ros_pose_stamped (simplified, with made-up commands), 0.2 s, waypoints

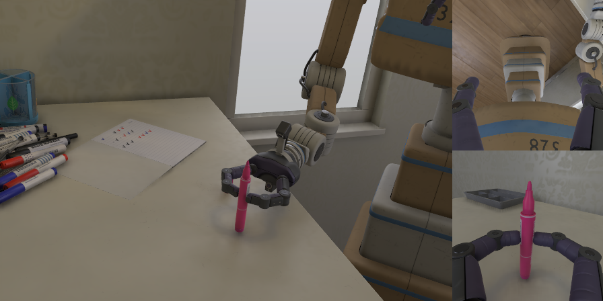R 558 -298 74, 99 -14 -3, -14 -99 1, 11, tips 0 -15 129, 0 13 129. L 282 -33 344, 0 0 -100, 0 -100 0, 126, tips 0 75 146, 0 -74 147. Camera 1169 -72 482, -82 -35 -45, -42 90 9
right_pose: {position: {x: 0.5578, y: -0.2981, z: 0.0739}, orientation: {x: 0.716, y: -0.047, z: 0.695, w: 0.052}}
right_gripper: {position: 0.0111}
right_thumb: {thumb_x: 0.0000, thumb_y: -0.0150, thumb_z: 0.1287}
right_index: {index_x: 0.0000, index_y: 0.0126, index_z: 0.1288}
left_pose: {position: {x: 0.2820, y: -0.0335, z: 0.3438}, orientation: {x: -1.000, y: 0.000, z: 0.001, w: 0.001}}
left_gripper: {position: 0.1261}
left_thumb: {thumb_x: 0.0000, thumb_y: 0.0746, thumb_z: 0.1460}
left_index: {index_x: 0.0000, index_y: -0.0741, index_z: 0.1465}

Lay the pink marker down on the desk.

right_pose: {position: {x: 0.5578, y: -0.2981, z: 0.0679}, orientation: {x: 0.718, y: -0.047, z: 0.692, w: 0.054}}
right_gripper: {position: 0.0000}
right_thumb: {thumb_x: 0.0000, thumb_y: -0.0110, thumb_z: 0.1270}
right_index: {index_x: 0.0000, index_y: 0.0058, index_z: 0.1256}
left_pose: {position: {x: 0.2823, y: -0.0333, z: 0.3439}, orientation: {x: -1.000, y: 0.000, z: 0.001, w: 0.001}}
